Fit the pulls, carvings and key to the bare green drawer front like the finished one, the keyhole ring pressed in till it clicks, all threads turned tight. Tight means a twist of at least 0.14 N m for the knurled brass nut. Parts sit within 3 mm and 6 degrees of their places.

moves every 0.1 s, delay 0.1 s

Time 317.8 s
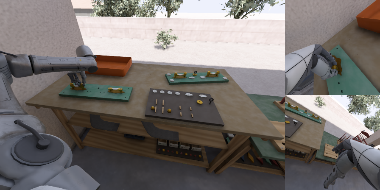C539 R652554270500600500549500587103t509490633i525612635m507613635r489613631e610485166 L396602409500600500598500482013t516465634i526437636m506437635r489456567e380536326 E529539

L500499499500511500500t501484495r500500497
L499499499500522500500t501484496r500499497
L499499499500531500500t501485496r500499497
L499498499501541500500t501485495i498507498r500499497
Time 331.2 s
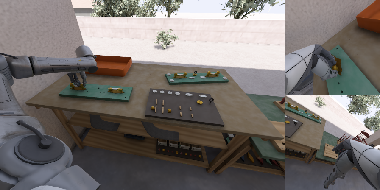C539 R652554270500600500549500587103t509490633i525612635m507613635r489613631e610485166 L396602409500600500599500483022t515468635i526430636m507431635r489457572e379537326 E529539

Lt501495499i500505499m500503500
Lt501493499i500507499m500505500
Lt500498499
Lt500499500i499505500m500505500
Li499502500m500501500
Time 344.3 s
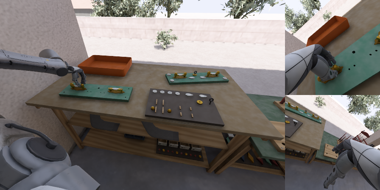C539 R652554270500600500549500587103t509490633i525612635m507613635r489613631e610485166 L396601409499600498496498400022t515468634i526430635m507430635r489456571e373515306 E529539

L501499499502462500500
L500499500501456500500
L500498500501450500500
L501499500500449500500
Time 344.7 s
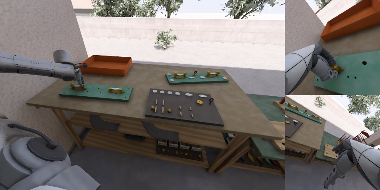C539 R652554270500600500549500587103t509490633i525612635m507613635r489613631e610485167 L396601409500600500557500418022t515468634i526431635m507430635r489456571e373521311 E529539

L501499499500452500500e509538533
L501499498499458501500
L502499499499467501500
L501501498499476501500
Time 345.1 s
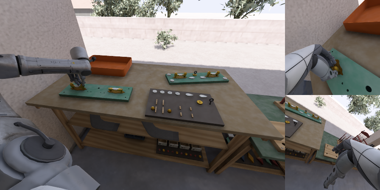C539 R652554270500600500549500587103t509490633i525612635m507613635r489613631e610485166 L396601409500600500594500466022t515468634i526431635m507430635r489456571e377535322 E529539

L501501498499484500500
L501500499499490500500
L500500499500494500500
hold
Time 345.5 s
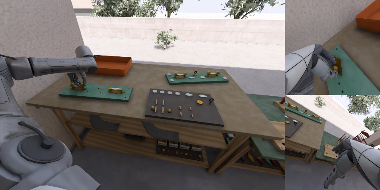C539 R652554270500600500549500587103t509490633i525612635m507613635r489613631e610485166 L396602409500600500598500483022t515468634i526431635m507430635r489456571e379539326 E529539

hold
hold
Lt500498500i500502500m500502500
Lt500497500i500504500m500504500
Li500504500m500504500
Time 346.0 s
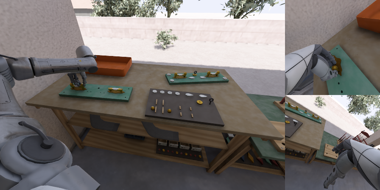C539 R652554270500600500549500587103t509490633i525612635m507613635r489613631e610485166 L396602409500600500599500483019t516467634i526433635m507432635r489456571e379539326 E529539

Lt500502500i500505500m500504500
Li500505500m500504500
Li499500500m500505500
Lm500505500
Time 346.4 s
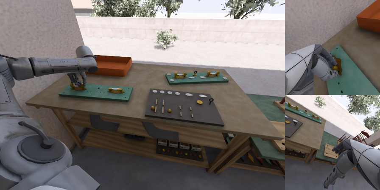C539 R652554270500600500549500587103t509490633i525612635m507613635r489613631e610485166 L396602409500600500599500483016t515469634i526436636m507437635r489456571e379539326 E529539

Lt500497500i499503499m500501499
Lt501492499i500506499m499503498r500500498
Lt501487497i499509498m499505497r500500497
Lt500492498i499506498m500504498r500500497
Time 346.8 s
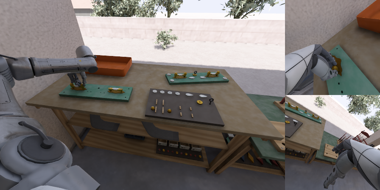C539 R652554270500600500549500587103t509490633i525612635m507613635r489613631e610485166 L396602409500600500599500483013t516466634i526437636m507438635r489456569e379539326 E529539

Lt500493498i499506498r500500497
L501499499500502500500t500493498r500500497
L501498499500507500500t500491497r500500497
L501498499500516500500t500490497i498508497m499505498r500499497
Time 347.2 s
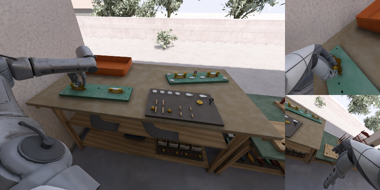C539 R652554270500600500549500587103t509490633i525612635m507613635r489613631e610485166 L396602409500600500598500479013t516466634i526437636m507438635r489456565e379538325 E529539

L501499499500526500500t500492498i498507498r500499497
L500498499500535500500t500494499i499506498m500503499r500499497
L500498499500544500500t500493498
L500499498500550499500t500491497i499507497m500504498r500499498
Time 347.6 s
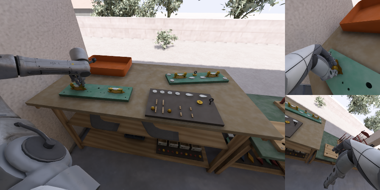C539 R652554270500600500549500587103t509490633i525612635m507613635r489613631e610485166 L396602409499600499576500434012t516466634i526438635m507438635r489455562e374528316 E529539

L500499498500552499500t500489497
L500498498501550499500t500489497i498508498m500505498r500499499
L500498498501545499500t500489497i498508498
L500499498500541499500t500490497
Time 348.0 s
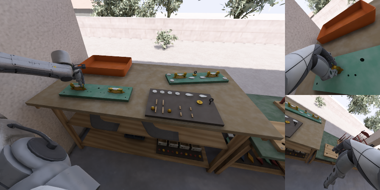C539 R652554270500600500549500587103t509490633i525612635m507613635r489613631e610485166 L397602409499600499513500401012t516465633i526437636m507437635r489454560e373515307 E529539

L499499499500536499500t500490497
L499499499500532499500t500491497i498509496
L499499499500530499500t500490497
L499499498500530500500t500490497
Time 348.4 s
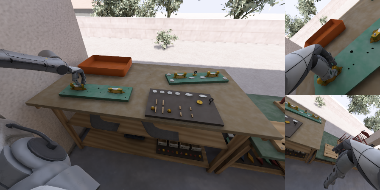C539 R652554270500600500549500587103t509490633i525612635m507613635r489613631e610485166 L396602409499600500464500407012t516465633i526437635m507438635r489454560e373516307 E529539

L499499498500533500500t500490497i498509497
L499499499499536500500t500490497
L500499499499541499500t499491498
L500499499499547499500t499491498
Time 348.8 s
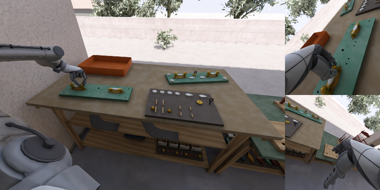C539 R652554270500600500549500587103t509490633i525612635m507613635r489613631e610485166 L396602409499600501422500438012t516465633i526437636m507438635r489454560e373524314 E529539

L500499499499551499500t499491498e519536541
L500499499499552500500t499491497
L500498498499549500500t499491497i498510496
L500499498499543500500t499491497
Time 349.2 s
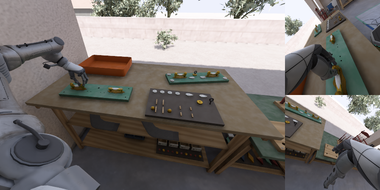C539 R652554270500600500549500587103t509490633i525612635m507613635r489613631e610485166 L396602409500600501400500506011t516464633i526436636m507438635r489454560e383538330 E529539

L500499498499534500500t499491497i498511496
L500498497499524501500t499491498
L500498497499515501500t499491498
L500499497499507501500t499491498
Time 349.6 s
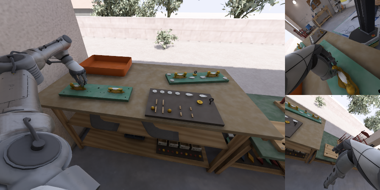C539 R652554270500600500549500587103t509490633i525612635m507613635r489613631e610485166 L396602409501600501410500543011t516465634i526437635m507438635r489454560e393544340 E529539

Lt499491497m500504498
Lt499490497
Lt499490497
L500498498500498500500t499495498i499506498m500502499
L500497498500494500500t500499500i500501500m500501500
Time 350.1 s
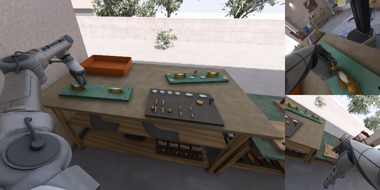C539 R652554270500600500549500587103t509490633i525612635m507613635r489613631e610485166 L396602409500600500410500544011t516465634i526437635m506438635r489454560e393544340 E529539

L500497498500487500500t500501500i500499500m500499500
L499497498500478500500
L500498498500469500500t500501500i500499500m500499500
L500498498500461499500t500502500
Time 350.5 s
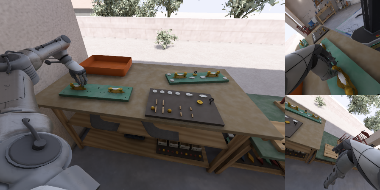C539 R652554270500600500549500587103t509490633i525612635m507613635r489613631e610485166 L396601409499600500402499521015t516466634i527435636m506436636r489454560e385540332 E529539

L500498498501455499500t500503500i499498499m500498499
L500498498501453499500t500502500i499497499
L501498498501456499500t500499500
L501498499501462499500i500499500
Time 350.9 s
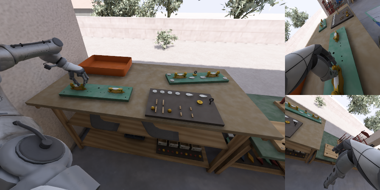C539 R652554270500600500549500587103t509490633i525612635m507613635r489613631e610485166 L396601409499600500409499459020t515469634i526432635m506433635r489454560e375527317 E529539

L501498499501470499500t500499500m500499500r500501502
L502499499501479499500i500499500m500497500r500502505
L501500498501486499500t500501500r500501506
L501500498501491500500t500501501r500501506
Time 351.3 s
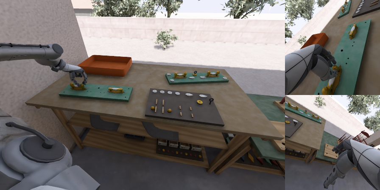C539 R652554270500600500549500587103t509490633i525612635m507613635r489613631e610485166 L396601409500600500432500427020t516467634i526431635m506432635r489455564e373521311 E529539

L501499499500494500500r500501505
Lr500501504
hold
hold
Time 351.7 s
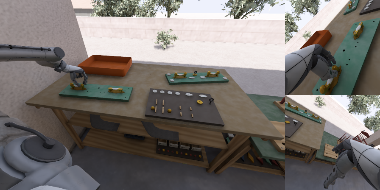C539 R652554270500600500549500587103t509490633i525612635m507613635r489613631e610485166 L397602409500600500437500422022t515468635i526431635m506431635r489456570e373520310 E529539

Lt501496500i500502501m500502501r500500501
Lt501494500i500504501m500504501
Lt500499500i500505500m500505500
Li500507499m500506499
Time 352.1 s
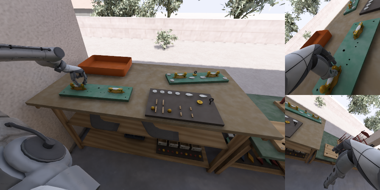C539 R652554270500600500549500587103t509490633i525612635m507613635r489613631e610485166 L396602409500600500437500422016t516467635i526434636m506434636r489456571e373520310 E529539

Li500506500m500506500
Lt501495499i500501500m500501500
Lt501488497i499502498m500501498r500500499
Lt502483495i499504497m500504497r500500497
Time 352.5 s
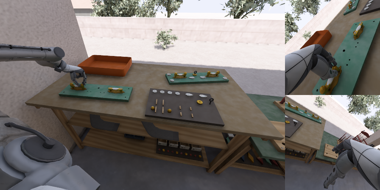C539 R652554270500600500549500587103t509490633i525612635m507613635r489613631e610485166 L396602409500600500437500422014t516467635i526436636m507436635r489456571e373520310 E529539

Lt502483495i498506498m500506497
Lt501485495i498507498r500500497
L501498499500502500500t501485496r500500497
L500499499500507500500t501485496r500500497
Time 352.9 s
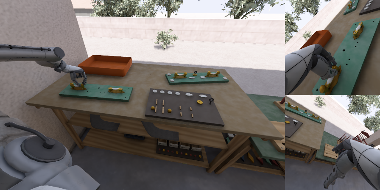C539 R652554270500600500549500587103t509490633i525612635m507613635r489613631e610485166 L396602409500600500437500423013t516465634i525436635m507436635r489456567e373520310 E529539

L500499499500514500500t501485496r500500497
L500499499500523500500t501485495r500499497
L500499499500532500500t501486495r500499497
L500499499500540500500t501486496i499509497r500499497e512527530
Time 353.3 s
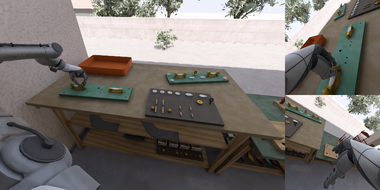C539 R652554270500600500549500587103t509490633i525612635m507613635r489613631e610485166 L396602409499600500415500447012t516464634i525435636m507437635r489456563e374526316 E529539

L501499499500545500500t501487496
L502499499500547500500t500488497r500499498
L501499498499545500500t500488496r500498499
L501500498499539500500t500488496
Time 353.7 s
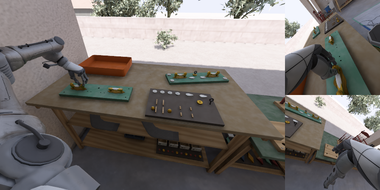C539 R652554270500600500549500587103t509490633i525612635m507613635r489613631e610485166 L396601409501600501401500511011t516463634i526435636m506438634r489454560e384539331 E529539

L501500497499531501500t500487496m500503499
L500500496499522501500t500488497i498510497m500501500
L500500496499513501500t500487496
L499500496499506501500t500487496m501498500
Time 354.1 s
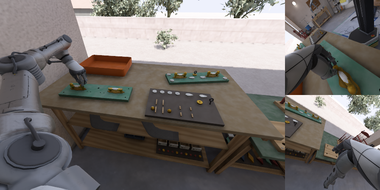C539 R652554270500600500549500587103t509490633i525612635m507613635r489613631e610485166 L396601409501600501410501543009t516463634i525435636m506441633r489453560e393544340 E529539

Lt500488496
Lt499494498i499508497m501495501r500501501
Lt499495499m501495502r500501502
L499500496500497501500t499497499i500504498m500497501r500500501
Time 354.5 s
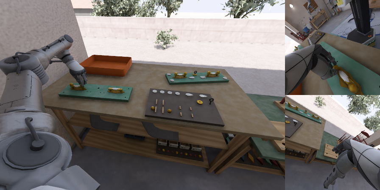C539 R652554270500600500549500587103t509490633i525612635m507613635r489613631e610485166 L397601409501600501411501545010t516464634i526435636m506441633r489454561e394545341 E529539

L499499497500492501500t500499500i500501500m500500501r500499499
L499499498500484500500t500499500i500499501m500502499
L499499498500474500500t500499500i500498501m500501499e476486480
L499499499500464501500t500500499i500498500m500500499
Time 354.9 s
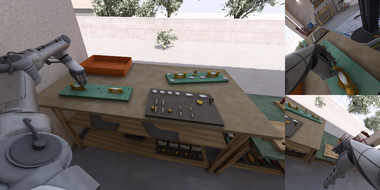C539 R652554270500600500549500587103t509490633i525612635m507613635r489613631e610485166 L397601409500600500403500524013t516465634i526434636m506439634r489453560e387541335 E529539

L499499498500454500500i500498500
L500499497500448500500t499503500i499495500m500496500
L500498497501446500500t499504500m500492501r500502504
L500498498501449500500i500498499m500491501r500503507
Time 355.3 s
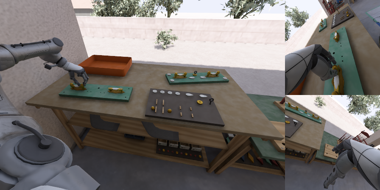C539 R652554270500600500549500587103t509490633i525612635m507613635r489613631e610485166 L396601409499600499411498455020t516468634i525429636m506434634r489454561e375528318 E529539

L500499498501455499500t500501500m500495501r500503507
L500499499502460499500r500501506
L499499499502463500500r500500504
L500498499502467500500
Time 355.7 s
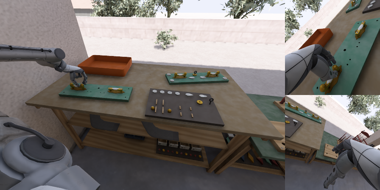C539 R652554270500600500549500587103t509490633i525612635m507613635r489613631e610485166 L396602409499600499452498412024t515469634i526429635m506429635r489456570e373518308 E529539

L503498498502471500500
L504500498501477499500
L503502498501483499500
L501501499501488500500
